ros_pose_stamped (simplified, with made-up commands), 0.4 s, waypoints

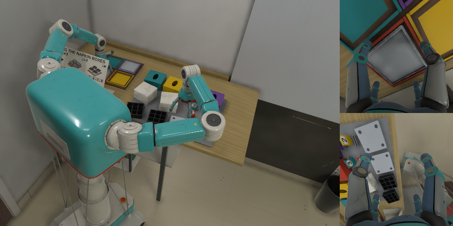R 444 -234 1067, 0 -1 -100, -85 52 0, 126, tips 0 -71 123, 70 0 124, 0 71 123, -71 0 124. L 505 514 864, -1 0 -100, 52 -86 -1, 126, tips 0 69 124, 71 0 123, 0 -70 124, -71 0 123. Base. Camera -425 -781 2023, 58 42 -70, 66 -75 9
right_pose: {position: {x: 0.4444, y: -0.2343, z: 1.0672}, orientation: {x: 0.489, y: -0.873, z: 0.001, w: 0.003}}
right_gripper: {position: 0.1261}
right_thumb: {thumb_x: 0.0000, thumb_y: -0.0712, thumb_z: 0.1234}
right_index: {index_x: 0.0705, index_y: 0.0000, index_z: 0.1236}
right_middle: {middle_x: 0.0000, middle_y: 0.0709, middle_z: 0.1235}
right_ring: {ring_x: -0.0707, ring_y: 0.0000, ring_z: 0.1237}
left_pose: {position: {x: 0.5051, y: 0.5141, z: 0.8644}, orientation: {x: -0.963, y: -0.268, z: 0.005, w: 0.002}}
left_gripper: {position: 0.1260}
left_thumb: {thumb_x: 0.0000, thumb_y: 0.0690, thumb_z: 0.1236}
left_index: {index_x: 0.0706, index_y: 0.0000, index_z: 0.1232}
left_middle: {middle_x: 0.0000, middle_y: -0.0703, middle_z: 0.1235}
left_ring: {ring_x: -0.0705, ring_y: 0.0000, ring_z: 0.1232}
base: {forward: 0.0000, left: 0.0000, turn_left: 0.000}

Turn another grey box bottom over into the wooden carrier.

right_pose: {position: {x: 0.4831, y: -0.2003, z: 0.9884}, orientation: {x: 0.679, y: -0.734, z: 0.001, w: 0.002}}
right_thumb: {thumb_x: 0.0000, thumb_y: -0.0715, thumb_z: 0.1233}
right_index: {index_x: 0.0712, index_y: 0.0000, index_z: 0.1233}
right_middle: {middle_x: 0.0000, middle_y: 0.0716, middle_z: 0.1235}
right_ring: {ring_x: -0.0712, ring_y: 0.0000, ring_z: 0.1234}
left_pose: {position: {x: 0.5046, y: 0.5145, z: 0.9150}, orientation: {x: -0.963, y: -0.268, z: 0.005, w: 0.002}}
left_gripper: {position: 0.1261}
left_thumb: {thumb_x: 0.0000, thumb_y: 0.0720, thumb_z: 0.1236}
left_index: {index_x: 0.0726, index_y: 0.0000, index_z: 0.1232}
left_middle: {middle_x: 0.0000, middle_y: -0.0728, middle_z: 0.1235}
left_ring: {ring_x: -0.0725, ring_y: 0.0000, ring_z: 0.1231}
